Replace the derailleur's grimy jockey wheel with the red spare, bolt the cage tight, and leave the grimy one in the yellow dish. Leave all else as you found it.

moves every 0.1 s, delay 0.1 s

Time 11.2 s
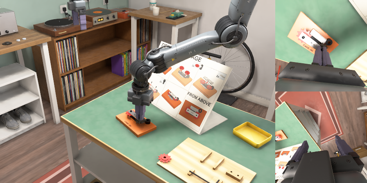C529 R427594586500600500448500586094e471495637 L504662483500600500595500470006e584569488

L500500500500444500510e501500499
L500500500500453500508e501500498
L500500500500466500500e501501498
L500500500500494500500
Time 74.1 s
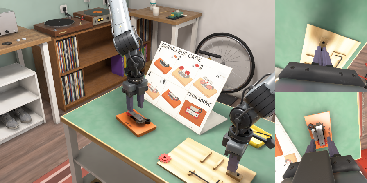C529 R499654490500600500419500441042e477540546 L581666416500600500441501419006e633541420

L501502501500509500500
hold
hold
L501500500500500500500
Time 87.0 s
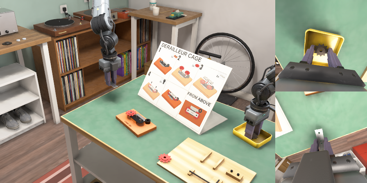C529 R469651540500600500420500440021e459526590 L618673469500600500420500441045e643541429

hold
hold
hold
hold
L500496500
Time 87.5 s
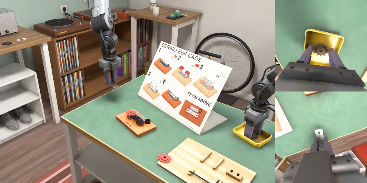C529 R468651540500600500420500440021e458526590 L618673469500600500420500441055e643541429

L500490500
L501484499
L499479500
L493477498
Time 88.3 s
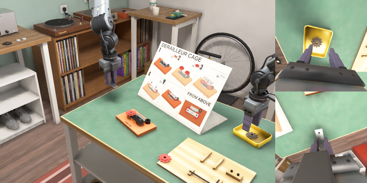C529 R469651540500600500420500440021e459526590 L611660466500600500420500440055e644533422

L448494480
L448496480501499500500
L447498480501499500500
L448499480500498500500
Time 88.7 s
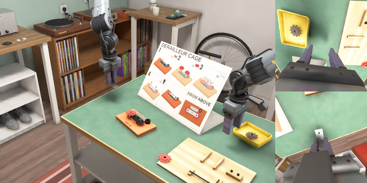C529 R468651540500600500420500440021e459526590 L589657457500600500421500439055e637537419

L448500481
L448502481500499499500
L448503480500498499500e465520504
L449504481
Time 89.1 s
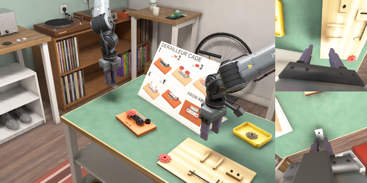C529 R469651540500600500420500440021e459526590 L566658448500600500422500437055e626546421

L451505482500499500500
L455506483500499500500
L457507483500499500500
L459507485500499500500
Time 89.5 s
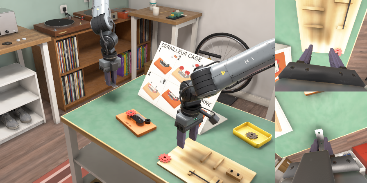C529 R468651540500600500420500440021e459525590 L541660439500600500424500435055e605554424

L463506487500499500500
L473505490
L483503493499499500500
L493502496
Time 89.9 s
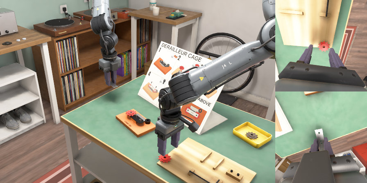C529 R468651540500600500420500440021e459525590 L528663434500600501425501434055e594556426

L498501499
hold
hold
L501504500
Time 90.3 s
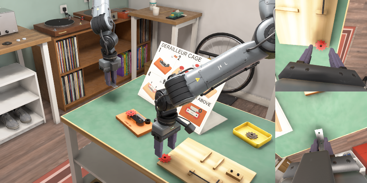C529 R469651540500600500420500440021e459525590 L526663433500600500425500434055e592556427

L501508500
L501512500
L500515500
L500514500
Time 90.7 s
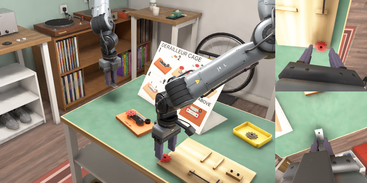C529 R468651540500600500420500440021e459525590 L526666433501600500425500434055e591557428

L500510500
L500506500
L500504500
hold
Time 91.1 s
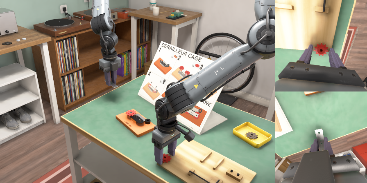C529 R468651540500600500420500440021e459525590 L526671433500600500425500434055e589558430

hold
L500500500500500500460
L500500500500500500460
L500500500500500500460
hold
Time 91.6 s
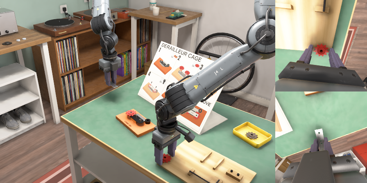C529 R468651540500600500420500440021e459525590 L526672433500600500425500434055e589558430

L500500500500500500460
L500500500500500500490
L500500500500500500490
L500500500500500500490
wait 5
L500496500
L499490501
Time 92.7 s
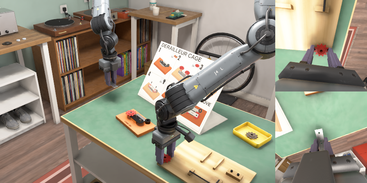C529 R468651540500600500420500440021e459525590 L526672433500600500425500434045e589558430

L497484506500501500500
L494480514500503500500
L489480527500505500500
L484481538501507500500
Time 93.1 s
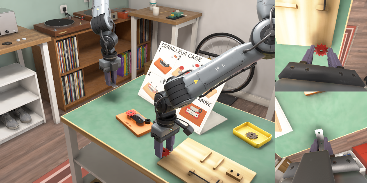C529 R469651540500600500420500440021e459525590 L525665436500600500424500435045e591557428

L480484545500509500500
L478486548500509500500
L479490549500509500500
L479493548500509500500
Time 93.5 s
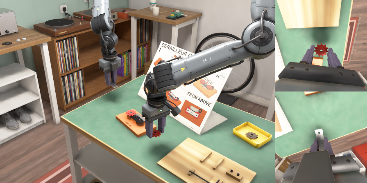C529 R468651540500600500420500440021e459525590 L517658455500600500416500445045e586560434

L480496546500509500500
L480499544500509500500
L482502540500508500500
L484503535500507500500
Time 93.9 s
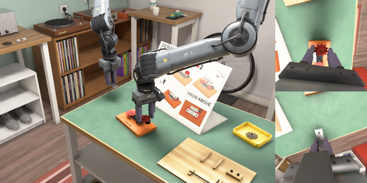C529 R469651540500600500420500440021e459525590 L508656476500600500409500458045e575562444

L489502526500505500500
L493501516500503500500
L498501507
hold
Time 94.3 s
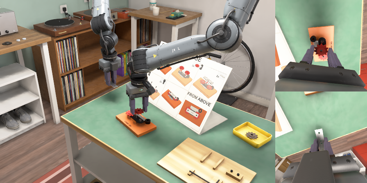C529 R468651540500600500420500440021e459525590 L502657488500600500406500465045e567562452

L500500500
hold
L500501499
L502505495500498500500
L504509490500495500500
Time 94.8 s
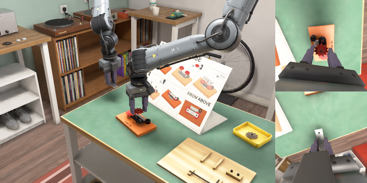C529 R468651540500600500420500440021e459525590 L502657488500600500406500465045e567562452

L505512488501494500500
L505512489500494500500
L503508493500495500500
L501504498500495501500
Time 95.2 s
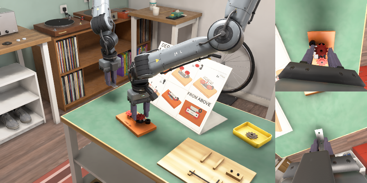C529 R469651540500600500420500440021e459525590 L504662484500600500409500458045e569563450

L500502500500491500500
L500502501500486500500
L500501501500484500500
L501502500500486500500
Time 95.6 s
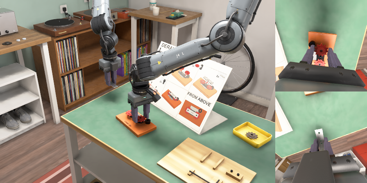C529 R468651540500600500420500440021e459525590 L504663483500600500417500445045e571564451

L501501500500491500500
hold
hold
L501502500
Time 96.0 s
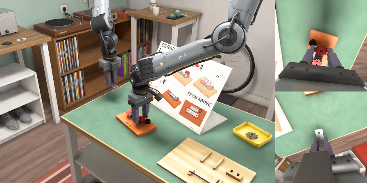C529 R468651540500600500420500440021e459525590 L504663483500600500425500433045e572565453

L500503500
L500504500
L500503500
hold
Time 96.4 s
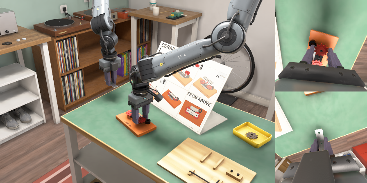C529 R468651540500600500420500440021e459525590 L504665483500600500425500434045e572565453

L500501500
hold
hold
L500500500500500500512
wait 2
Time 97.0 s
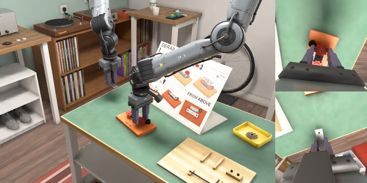C529 R468651540500600500420500440021e459525590 L504665483500600500425500434045e571564453

hold
hold
hold
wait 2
R505499493 L500495500
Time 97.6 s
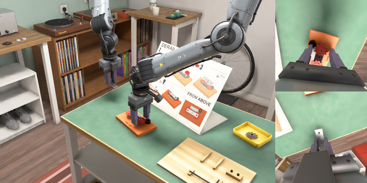C529 R468651540500600500420500440021e459525590 L504665483500600500425500434057e571564453

R510497484 L501491499500500500460
R517496471 L505486495500500500460
R523496461 L511483490500500500460
R527498455e506511461 L522485480500499500500e525501481
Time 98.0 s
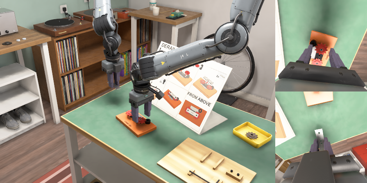C529 R476650529500600500420500440021e460529581 L506659481499600500425500434050e576565450

R528499454e509511457 L534490471500499499466
R529502453e514514457 L540493464500499499500
R529506454e519515457 L542495463500498500500
R527509455e522515458 L543496462500498500500
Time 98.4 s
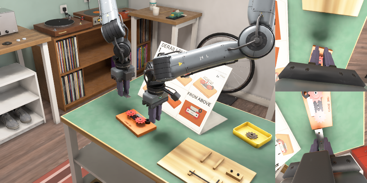C529 R487650510500600500420500440021e463533567 L521656469500600500426500432017e588564442

R525511458e525514460 L543498463
R523512463 L543500463500499500500
R520511468 L543501462500498500500
R514509476 L543502462500498500500
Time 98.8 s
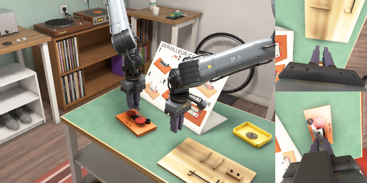C529 R498655493500600500420500440021e474539549 L540655452500600500428500431016e607558430

R508506485 L542503463
R504503494 L541504464501499500500
L539505465501498500500
L537507467500498500500
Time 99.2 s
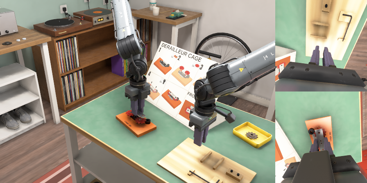C529 R501658487500600500420500440021e481542542 L559656435500600501430500429016e621547421

L535508469
L533507471500499500500
L531507473
L523505480500499500500
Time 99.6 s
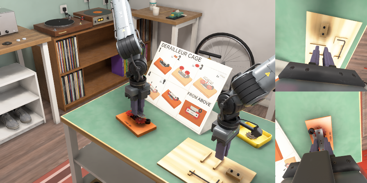C529 R501658487500600500420500440021e481542542 L574659422500600501431500428016e630538416

L514503488
L506502494
hold
hold
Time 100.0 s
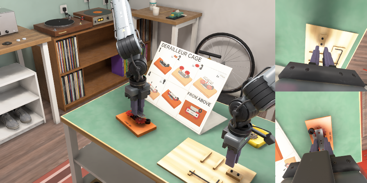C529 R501658487500600500420500440021e481542542 L580661417500600501431500427016e632535415

hold
R498504503
R495509506
R495511507
R496510506
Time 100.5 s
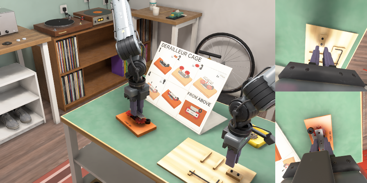C529 R500660489500600500420500440021e482543543 L580661417500600501431500427016e632535415

R498507504
R499504502
R500503500
R500502500
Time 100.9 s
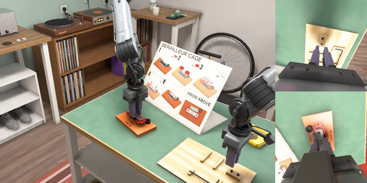C529 R499663490500600500420500440021e482544544 L580661417500600501431500427016e632535415

hold
hold
R500501500
R500502499
hold
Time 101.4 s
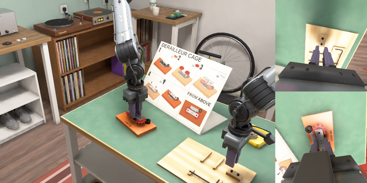C529 R499664490500600500420500440021e483544544 L580661417500600501431500427016e632535415

hold
hold
R500500501500500500513
hold
hold
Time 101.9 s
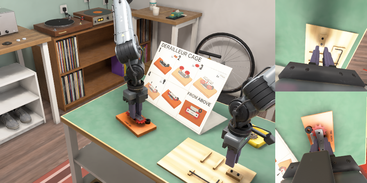C529 R499664490500600500420500440021e483544544 L580661417500600501431500427016e632535415

hold
hold
hold
hold
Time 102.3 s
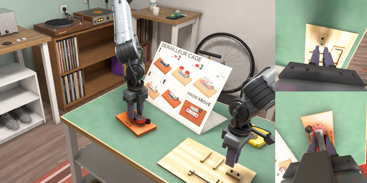C529 R499664490500600500420500440034e483544544 L580661417500600501431500427016e632535415

hold
R500496500 L501503499
R499490501500500500486 L502507498
R493484509 L502512498
R487479520e473486521 L502514498
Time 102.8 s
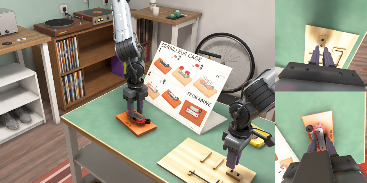C529 R499661491500600500420500440034e481543545 L581663416500600501431500427016e632536415

R479479534e468483532 L502513500
R474482543e468482541 L501510499
R472486548e472482545 L500506500
R471490549e477483546 L500503500499500500484
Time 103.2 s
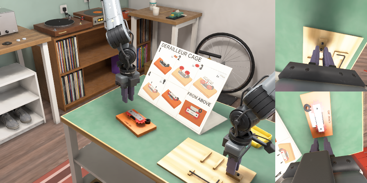C529 R489652507499600500420499440020e468536558 L581668416500600501431501427016e630540417

R471494549e482483545
R471498549
R473501546 L500500500
R476503540
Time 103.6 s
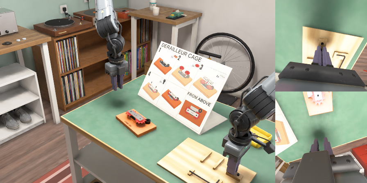C529 R476650529500600500420500440020e460529578 L581669416500600500431500427006e630540417

R482504529
R489503519
R495502509
hold
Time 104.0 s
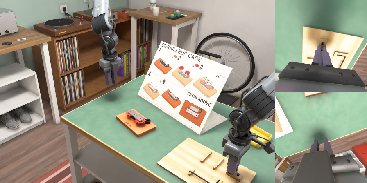C529 R469651540500600500420500440020e459526590 L581669416500600500431500427006e630540417

R500500500
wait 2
L500499500
L500496500
L500491500500499500500
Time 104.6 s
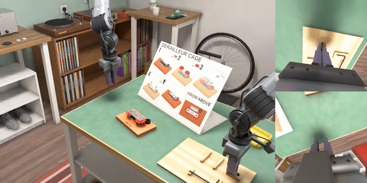C529 R469651540500600500420500440020e459526590 L581668416500600500431500427006e630540417

R500500500 L498487502500498500500
L491485508501494500500
L482484516500487500500
L472485526500479500500
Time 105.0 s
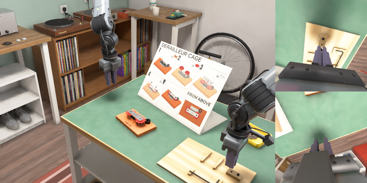C529 R469651540500600500420500440020e459526590 L578662418500600500437500422006e631537416

L463488535500473500500
L458490538500470500500
L457490538500470500500
L458491538500470500500
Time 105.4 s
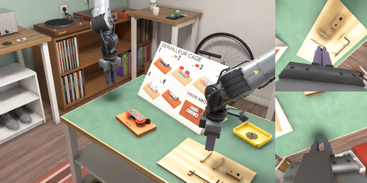C529 R469651540500600500420500440020e459526590 L562657433500600500474500403006e629545422

L459493538500469500500
L459494539500469500500
L458494539500469500500
L457495539500469500500
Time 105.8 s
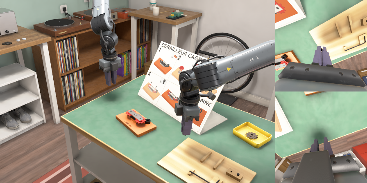C529 R469651540500600500420500440020e459526590 L541653453500600500528500404006e616562441

L457497539500469500500
L457498539500468500500
L458498539500468500500e468511531
L459498538500470500500
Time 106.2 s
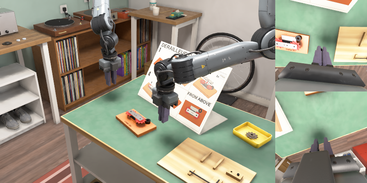C529 R469651540500600500420500440020e459526590 L522652470500600500570500429006e603570459

L461499535500472500500
L464501534500473501500
L465502532499475501500
L467502530499476501500
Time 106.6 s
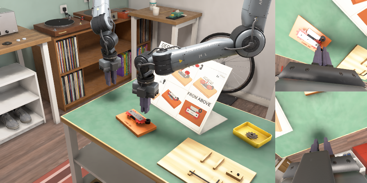C529 R469651540500600500420500440020e459526590 L507652484500600500591500459006e592571466

L469502528500478501500
L477502521500483500500
L485501513500489500500
L493500506500495501500
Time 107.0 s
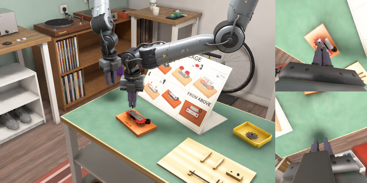C529 R469651540500600500420500440020e459526590 L495653494500600500599500488006e579569473

hold
hold
hold
L500505501500494500500
